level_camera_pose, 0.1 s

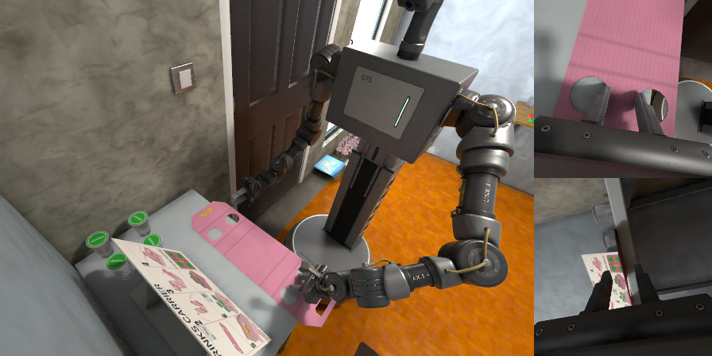R -94 821 719, -69 0 -73, 0 100 0, 34. L 148 805 357, -45 81 38, 64 0 77, 38. Base. Camera 1581, 4 69 73, 100 -6 0
R476705430431500427500600500034 L537701339455581538564500577038 B500500500

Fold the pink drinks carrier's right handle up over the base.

R473705426431500427500600500029 L537701339455581538564500577034
